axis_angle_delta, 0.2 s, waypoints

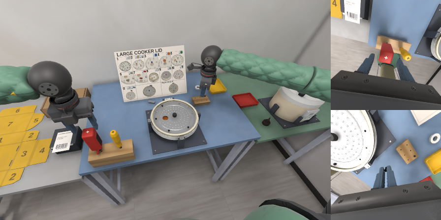R 688 -304 161, 1 0 -100, 91 -42 1, 8. L 492 214 251, 0 0 -100, 6 -100 0, 62. Base. Head -10 48. Camera 140 -14 688, 66 -11 -74, -17 -99 0

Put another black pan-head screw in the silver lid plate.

right position: -4.5 4.6 0.5; rotation: 0.01 0.03 1.00 18.0; gripper: 0.0
left position: 0.0 0.0 0.0
base: 0.0 0.0 0.0
